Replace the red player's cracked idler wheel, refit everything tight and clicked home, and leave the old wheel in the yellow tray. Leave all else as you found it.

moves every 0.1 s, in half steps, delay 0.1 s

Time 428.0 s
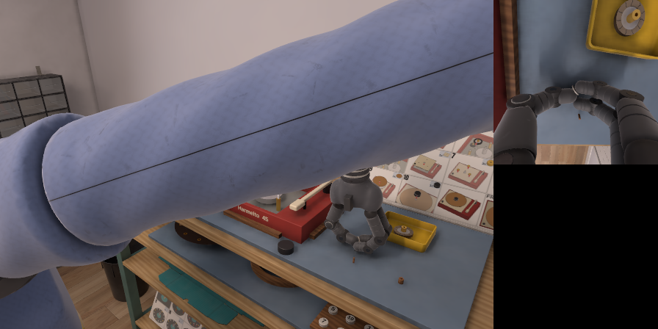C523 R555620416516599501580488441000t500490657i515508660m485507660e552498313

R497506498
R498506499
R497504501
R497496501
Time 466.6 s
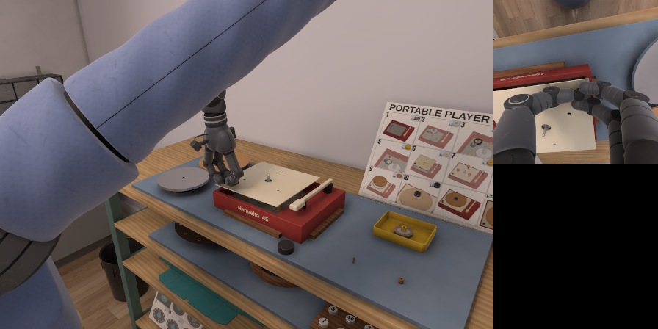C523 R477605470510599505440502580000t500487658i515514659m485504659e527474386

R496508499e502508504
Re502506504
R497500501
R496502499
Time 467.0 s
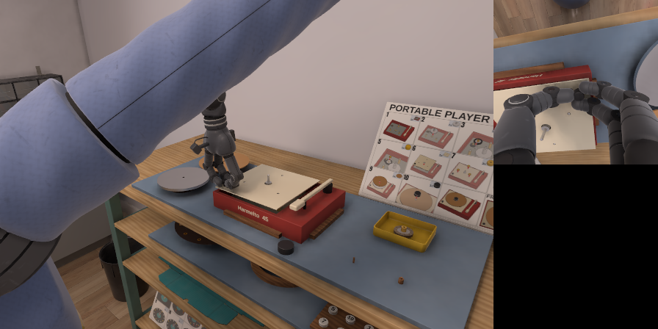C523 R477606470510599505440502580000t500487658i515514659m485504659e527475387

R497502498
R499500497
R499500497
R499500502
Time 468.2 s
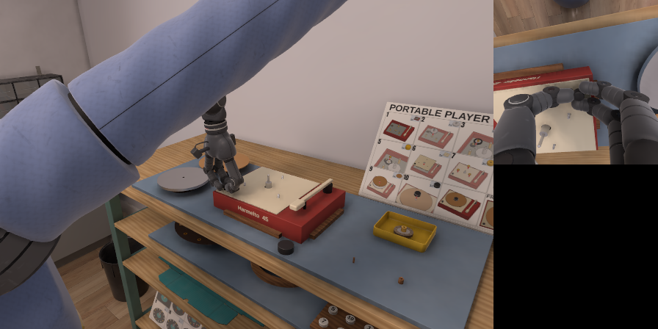C523 R477609470510599505440502580000t500487658i515514659m485504659e528477388

hold
R498496499
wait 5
R497498501498500503500t500507495i500493498m500499500
R497498501496500507500t500501500i500499500m500499500
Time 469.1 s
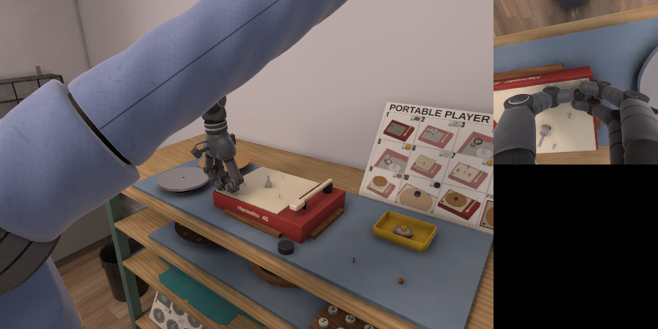C523 R477609470510599505440502580000t500487658i515514659m485504659e528477388

R497498501496500507500t500499500i500501500m500501500
R497498501496500509500t500497500i500502500m500503500
R497498501496500509500t500496499i500503499m500505500
R498496499496500509500t500493499i500507499m500512500
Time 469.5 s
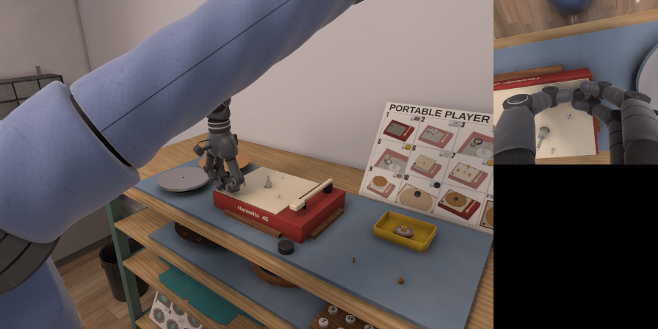C523 R477609470504600502440501580003t500485659i515516660m485504659e530479387

Rt500489500i500514499m500524501
R496494499i500514500m500525501
R496490499i500507501m500515501
R497484501t500498500i500499501m500503501
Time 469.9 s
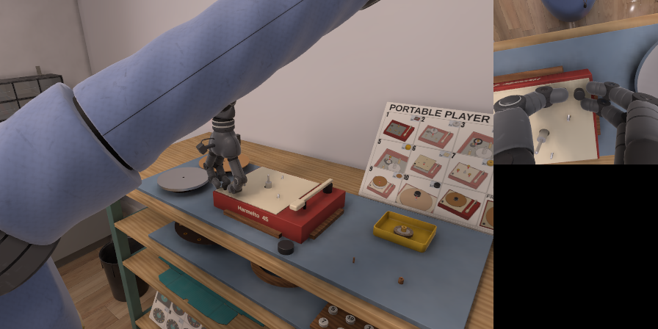C523 R477609470500600500440500580028t500475658i515528659m485524659e532480385

R497478501i500495500m500496500
R497470501i500495500m500496500
R498452499e490474486
R498442499
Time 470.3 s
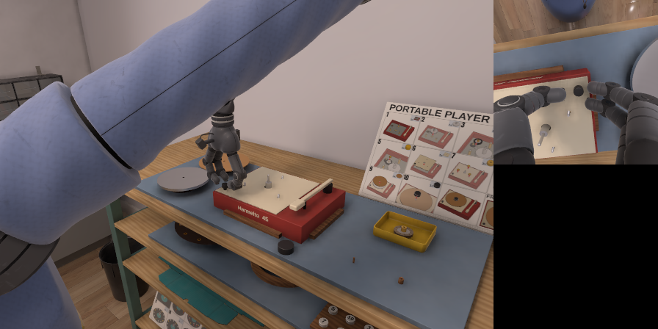C523 R476605470500600500440500580031t500473658i515526660m485526660e531478384

R496458499
hold
R497498501
hold
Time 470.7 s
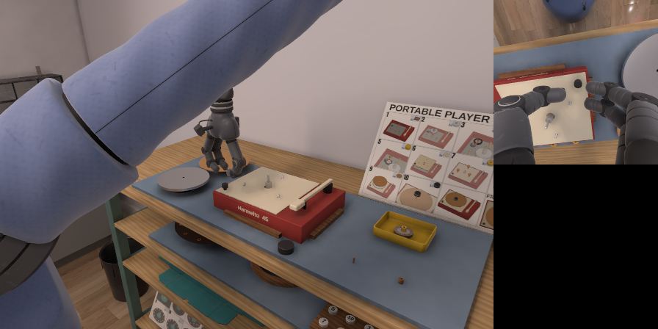C523 R476597470500600500440500580030t500473658i515525660m485525660e529473381

R497498501498498499500
R504498505498486499500
R514498514500468500500
R525498524502448501500e495494504
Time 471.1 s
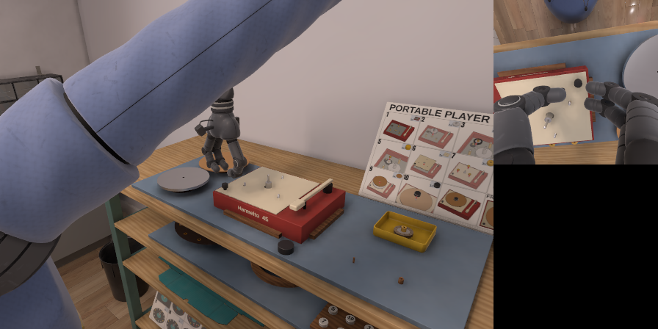C523 R477597471500600499436501577030t500473658i515525660m485525660e529473382

R533498530500432500500e490490508
R537496535501422498500e486488510
R539496536501418498500e486490510
R540496537503416499500e484488513
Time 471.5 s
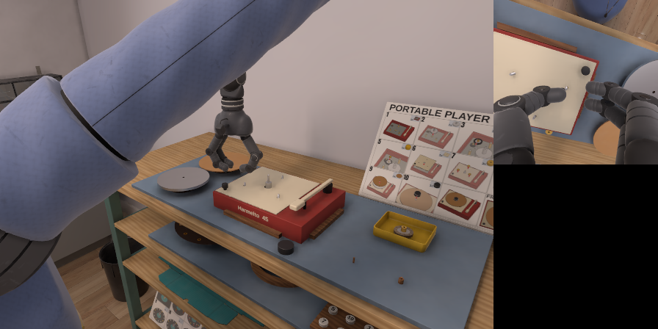C523 R484597477500600499408500539030t500473658i515525660m485525660e527471383

R542498538502416501500e484488516
R542498538500414500500e482488519
R542498538501414498500e479488520
R540498537503414499500e477486520
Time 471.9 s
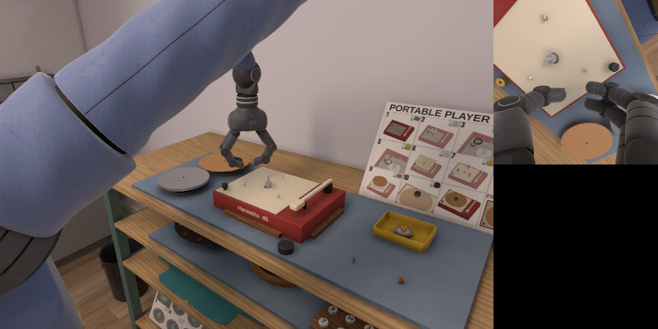C523 R494597485499600499403499477030t500473658i515525660m485525660e523468387

R542496538503412499500
R542496538501410498500
R542498538501412498500e470488530
R544500539503412499500e469488532
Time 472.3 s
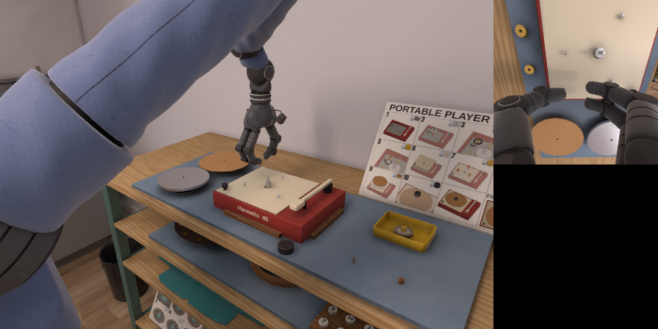C523 R503597493500600499437499422030t500473658i515525660m485525660e517464392

R544502539503410499500e470492533
R542506538503410499500e469498539
R542510538503412499500e468502541
R542518538503412499500
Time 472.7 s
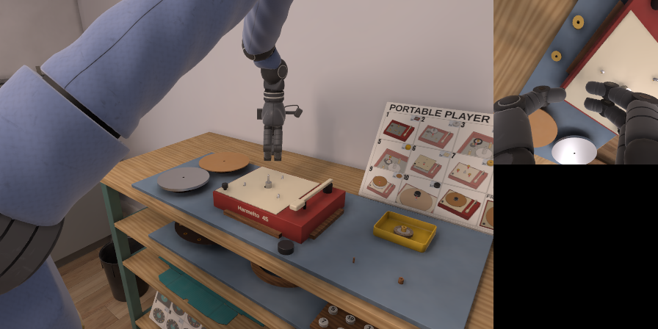C523 R513598502499600500499500400030t500473658i515525660m485525660e509462399

R542526538503414499500e481524545
R540544534503420499500e504546544
R536562529503430499500e521564541
R523566520501452498500e529568532
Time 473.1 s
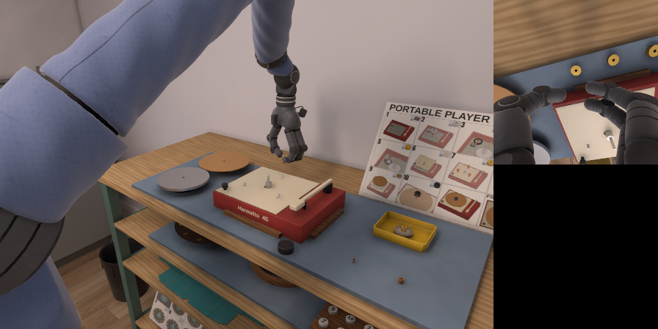C523 R523604510499600500558500419030t500473658i515525660m485525660e505466408

R508556510501476498500e534562518
R499534502e527544506
Re515524503
hold
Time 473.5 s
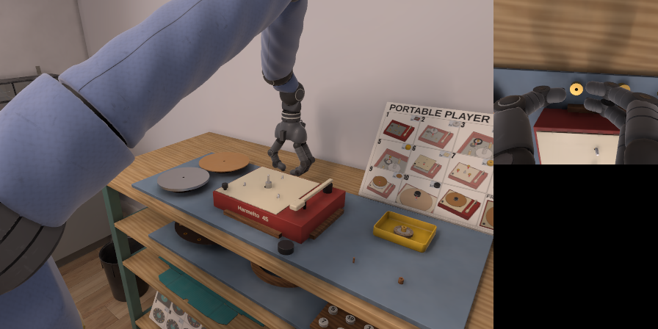C523 R526617513499600500576501435030t500473658i515525660m485525660e510477412

R497496501501500498500
hold
hold
R497502498
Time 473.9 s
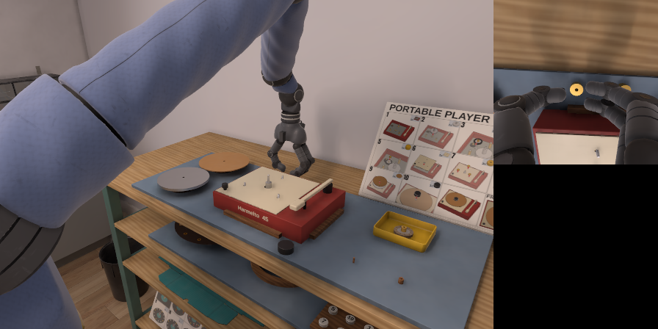C523 R526617513500600500576500435030t500473658i515525660m485525660e511477412

R495512497e512522503
R494516498e519532503
R496516499e519532503
R498514499e517530504
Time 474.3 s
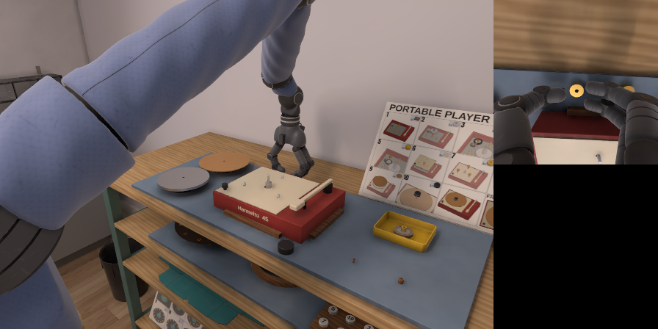C523 R526620513500600500575500434030t500473658i515525660m485525660e513480412

R496510499e515528503
R497504501e511522505
R497500501
hold
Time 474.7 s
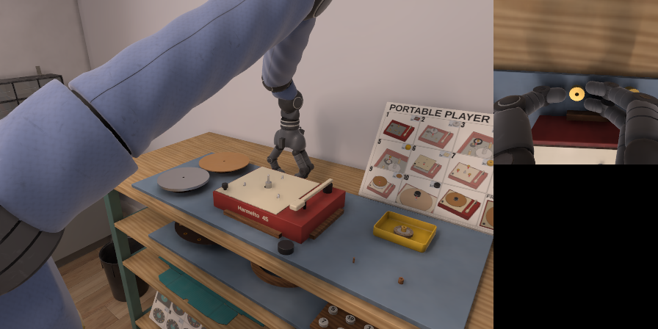C523 R526622513500600500575500434030t500473658i515525660m485525660e516484412

hold
Rt500499500
Rt500503500i500495500m500495500
hold
Rt500505500i500495500
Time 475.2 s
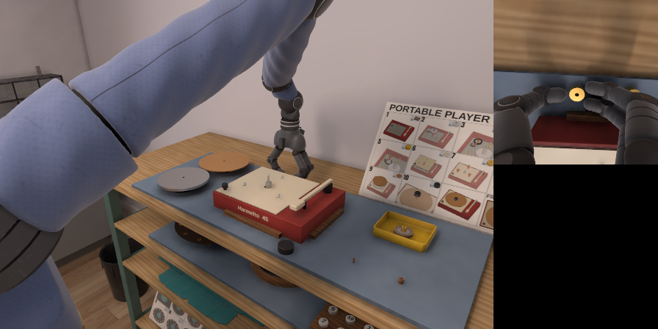C523 R526623513500600500575500434027t500474658i515523660m485523660e516484412

Rt500504500i500495500m500495500
Ri500495500m500495500
Rt500503500i500495500
Rt500504500i500500501m500495500
